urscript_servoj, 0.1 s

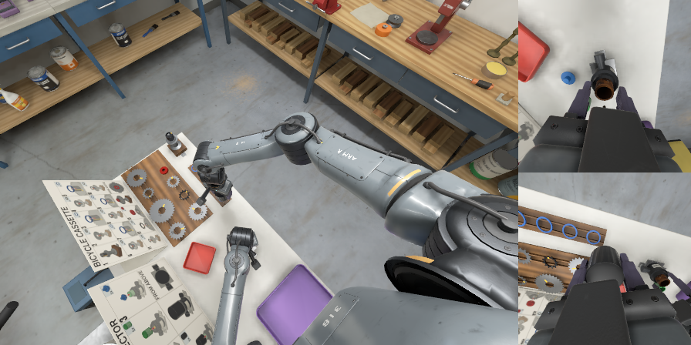R joints 64 13 -102 55 -60 -11 -164, 514 -118 955, 0 0 -100, -90 -44 0, 56. L joints 3 -3 -49 73 0 -78 27, 302 -56 885, 0 0 -100, -38 -92 0, 48. Torso joints 696. Base. Camera 203 -40 1806, 30 -27 -92, -68 -74 0
servoj([1.1088, 0.2258, -1.7818, 0.9631, -1.0551, -0.1961, -2.8590]) # right
rq_move(104) # right
servoj([0.0476, -0.0524, -0.8555, 1.2791, -0.0052, -1.3542, 0.4696]) # left
rq_move(124) # left
set_torso([0.696])
set_base([0.000, 0.000, 0.0000])

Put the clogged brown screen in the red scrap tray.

rq_move(134) # right
servoj([0.0535, -0.0585, -0.8534, 1.2485, -0.0055, -1.3303, 0.4683]) # left
